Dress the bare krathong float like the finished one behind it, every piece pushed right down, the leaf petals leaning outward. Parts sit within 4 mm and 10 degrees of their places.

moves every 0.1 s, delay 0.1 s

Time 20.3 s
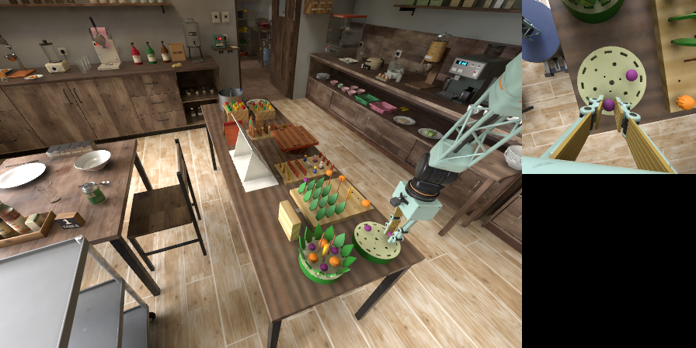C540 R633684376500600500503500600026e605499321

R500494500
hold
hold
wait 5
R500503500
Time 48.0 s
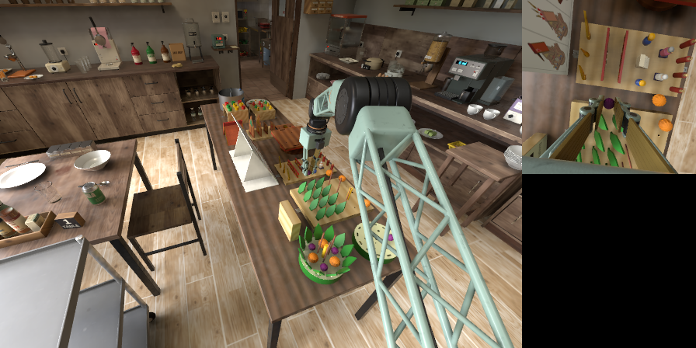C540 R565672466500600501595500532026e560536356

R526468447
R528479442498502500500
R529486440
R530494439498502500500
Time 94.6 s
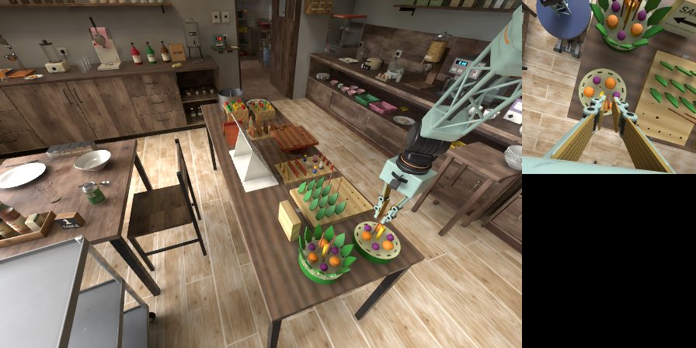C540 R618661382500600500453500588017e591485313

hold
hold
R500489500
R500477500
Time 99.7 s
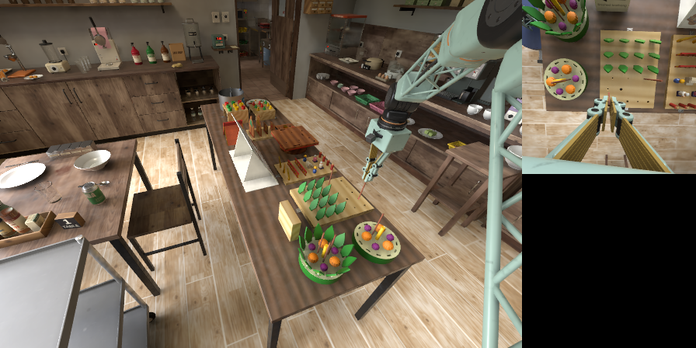C540 R619646418500600501482498598005e589493322

R523489442498509499500
R516493439498509499500
R509498439498509500500
R502505443498507500500
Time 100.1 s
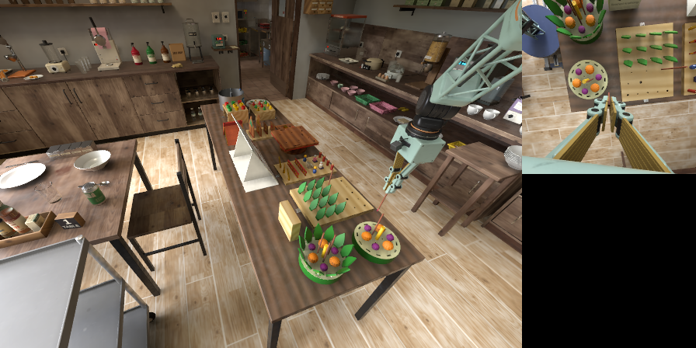C540 R627642394500600502494498600005e593480307

R498513453497506500500
R495522469497504500500
R496525483497503500500
R497523493
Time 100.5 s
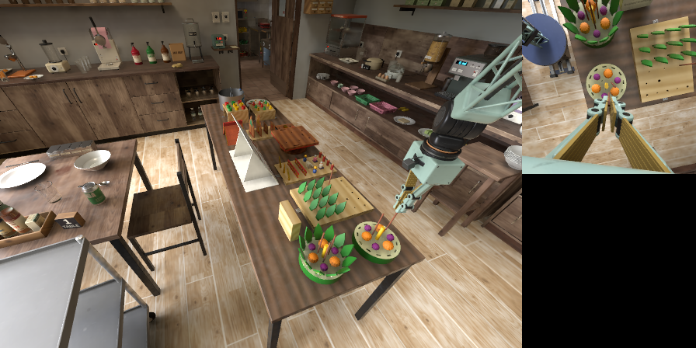C540 R627648377500600502502498600005e594478303

R499516499
R500508500
R500505501
hold
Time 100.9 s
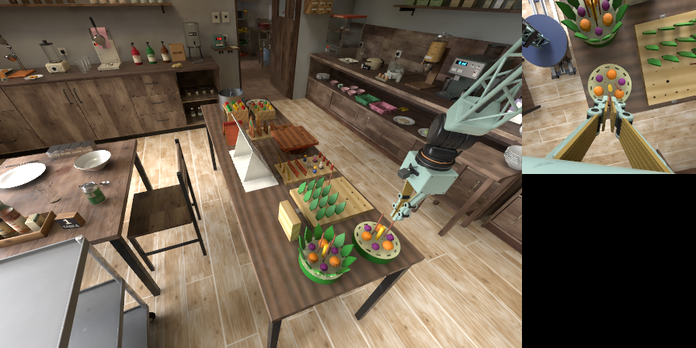C540 R626654376500600500503500600005e595480306

hold
hold
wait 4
R499504500
R499507500
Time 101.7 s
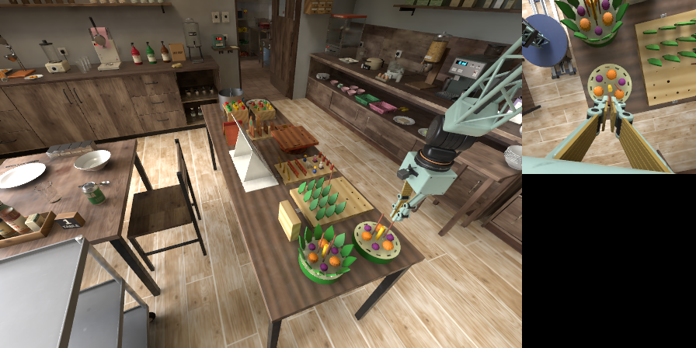C540 R626655376500600500503500600005e595481306

R499510500
R500509500
R500509500
R500510500
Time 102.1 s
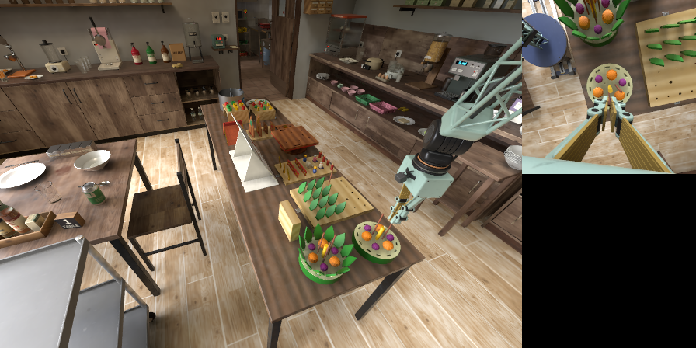C540 R626659376500600500503500600005e595483308

R499509500
R500507500
R500503500
hold
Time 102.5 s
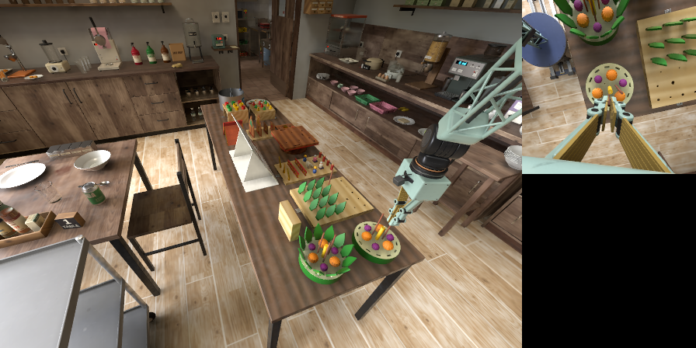C540 R626661376500600500503500600005e596484310

hold
R500501500500500500511
hold
hold
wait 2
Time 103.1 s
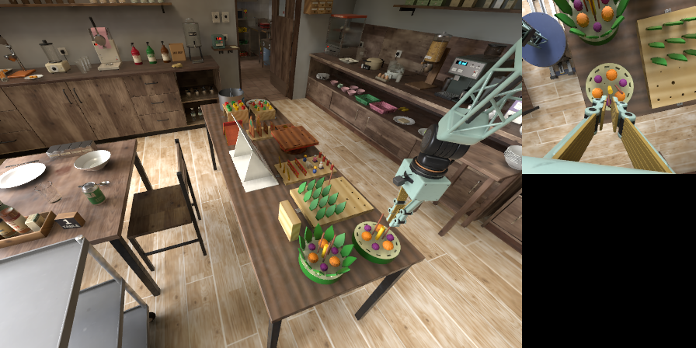C540 R626662376500600500503500600017e596484310

hold
hold
hold
R500489499
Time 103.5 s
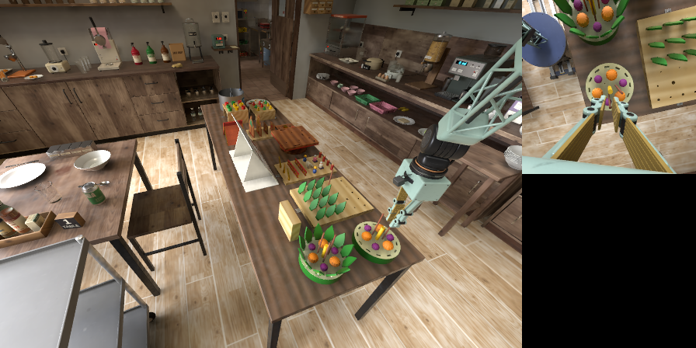C540 R626661376500600500503500600017e596484310

R500478500
R499471501
R497474505500499500500
R492480517500498500500
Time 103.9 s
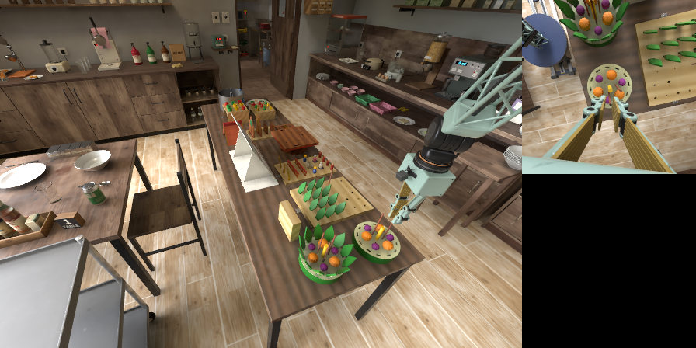C540 R626653377500600500503500600017e593479305

R486485529500496500500
R480492545499495500500
R476494553499494500500
R474498559500493500500
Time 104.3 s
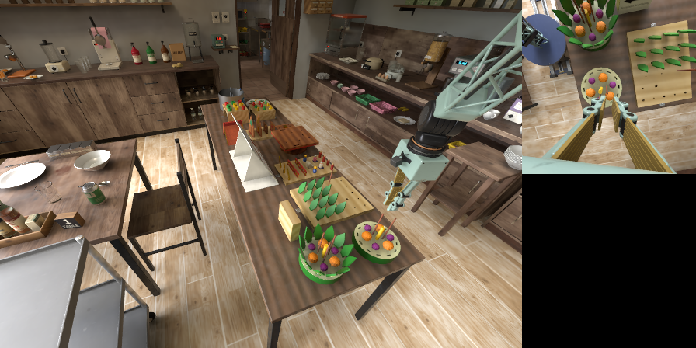C540 R620647390500600500497500600017e588483312

R473499559501492500500
R473500559502491500500
R473502560502491500500
R473502560502491501500
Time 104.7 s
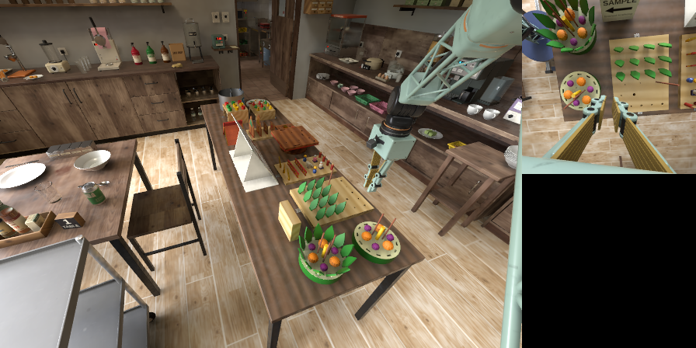C540 R609646414501600498486502599017e582494325

R473504560502491501500
R474504559502492500500
R474506558503493500500
R476508553503494500500
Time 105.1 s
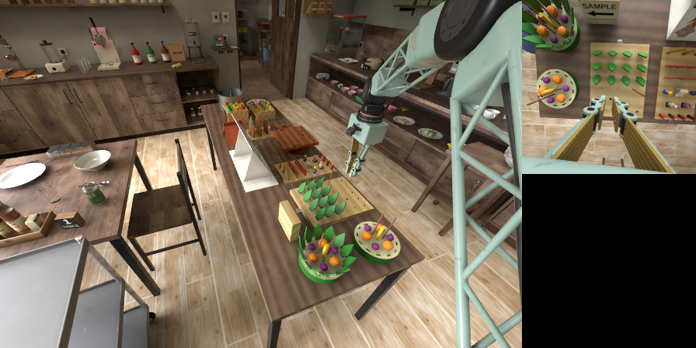C540 R598647438501600498474502597017e576509339

R480510545503495501500
R486513533503496500500
R491517522503497500500
R495517511
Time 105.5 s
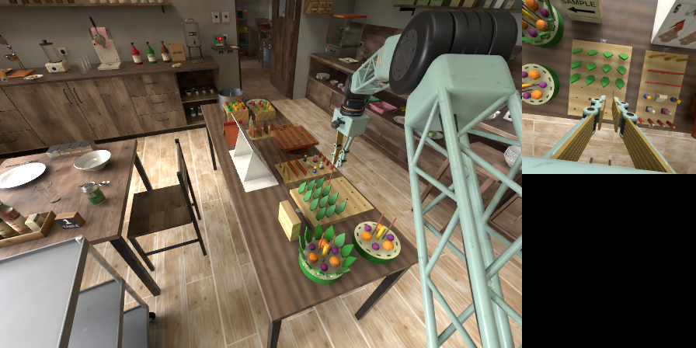C540 R591650453500600498468502595017e573521347

R499514504
R501509500
R501504500
hold
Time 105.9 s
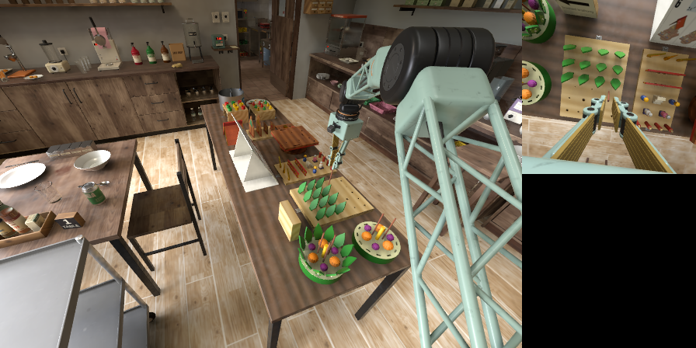C540 R589656456501600500467500594017e572524349

hold
hold
hold
hold
hold
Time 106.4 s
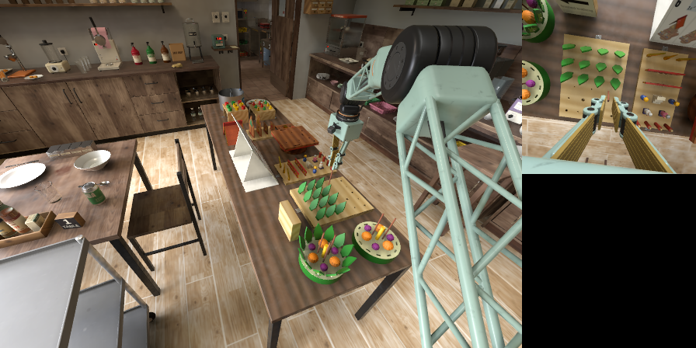C540 R589656456500600501467500594017e572524349

hold
R500510499
R500519499
R501522499
R500516499500500500490
R500509499
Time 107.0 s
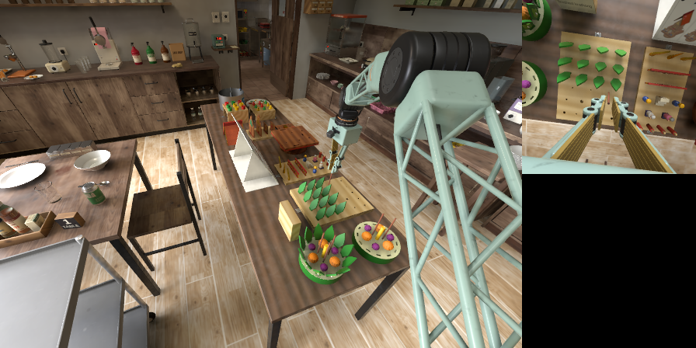C540 R590663456500600500467500594017e573527351

R500507500
hold
hold
hold
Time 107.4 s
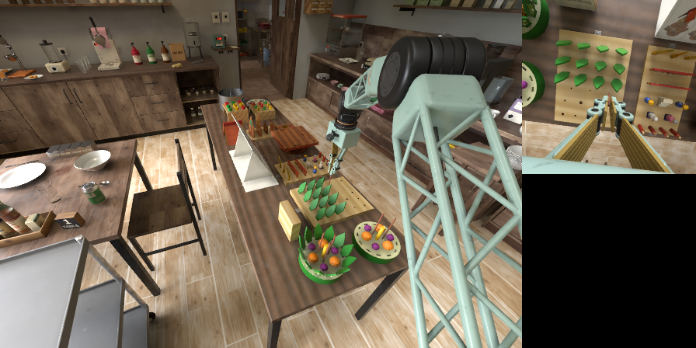C540 R590665456500600501467500594005e573528351

R500489500
R500477500
R499462497500501500500
R497454492499502500500
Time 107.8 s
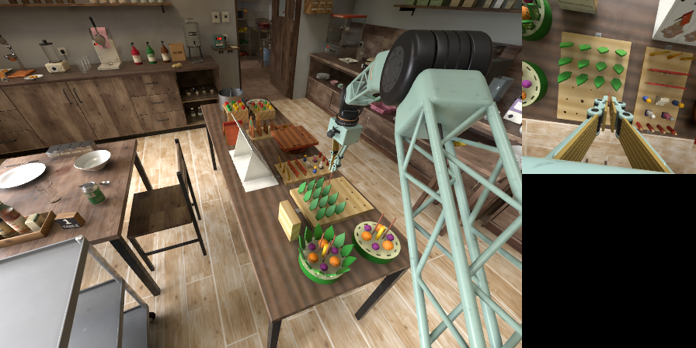C540 R589657456500600501468499595005e572523349

R495447482499504500500
R495445473500505500500
R495450461499506500500
R497458451499506501500
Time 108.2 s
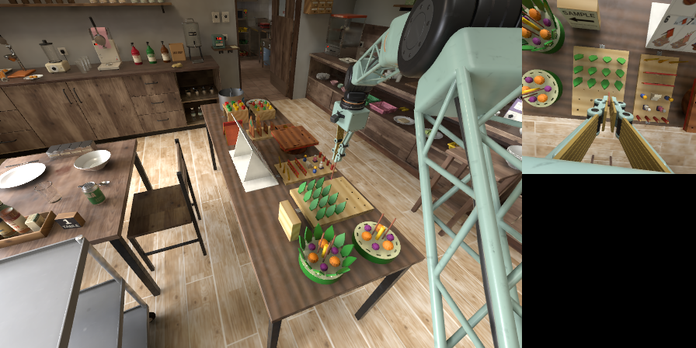C540 R587636445501600502474499596005e570504337

R501472444498506501500
R506481438498506500500
R510494437498507500500
R513503436497507501500
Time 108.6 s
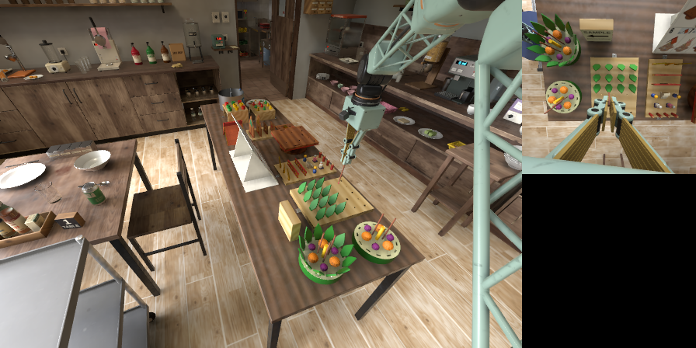C540 R589628421501600503483497598005e570484318

R518511438497507501500
R522516441497507500500
R526520442497507500500
R529522446497506500500
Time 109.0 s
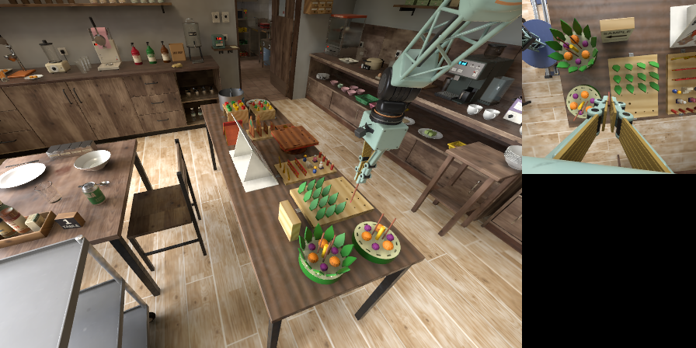C540 R598633397501600502492498600005e575475306

R532526449497506500500
R533526453498505500500
R533525460498505500500
R530523469
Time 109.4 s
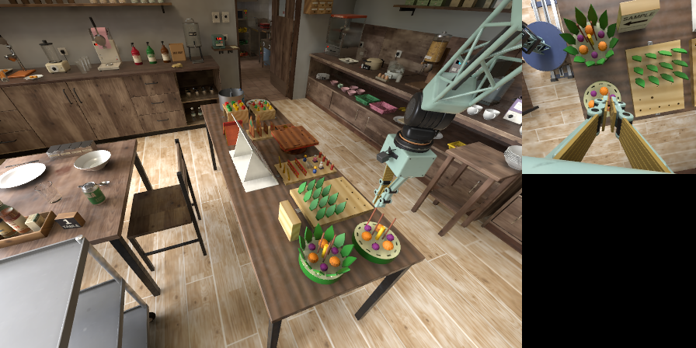C540 R611643378500600502500498600005e583473300

R523522480498503499500
R515523488
R507519496
R502514499
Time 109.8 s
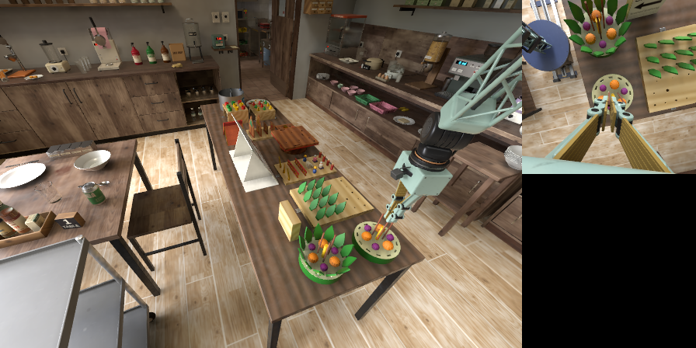C540 R618652371500600500503500600005e589476302

R500508500
R499505500
hold
hold
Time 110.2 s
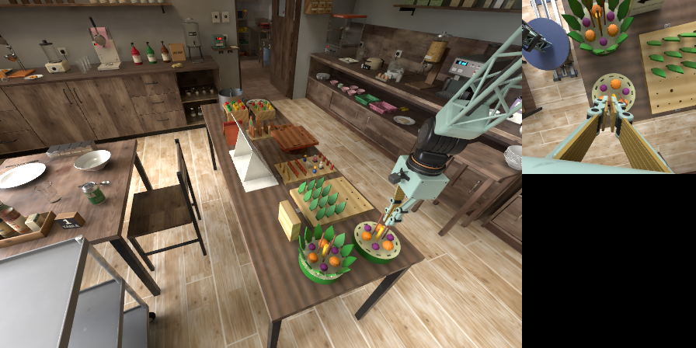C540 R618655372500600500503500600005e590477304

hold
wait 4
R500504500
R499508500
R499510500
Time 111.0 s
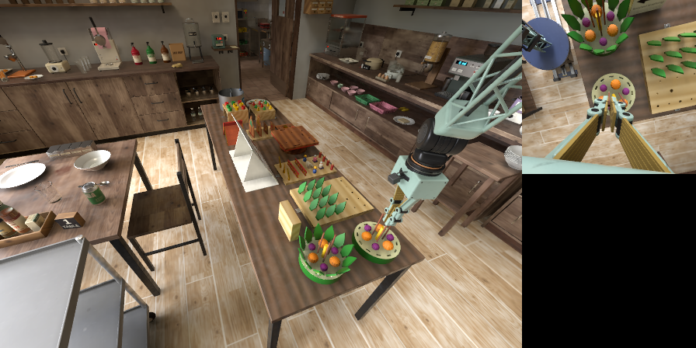C540 R618655372501600500503500600005e590478305

R500509500
R500509500
R500510500
R500509500
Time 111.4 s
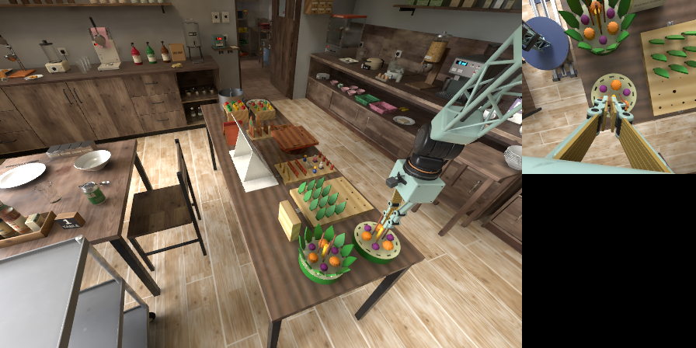C540 R617660372500600500503500600005e591480307

R500506500
R500503500
hold
hold
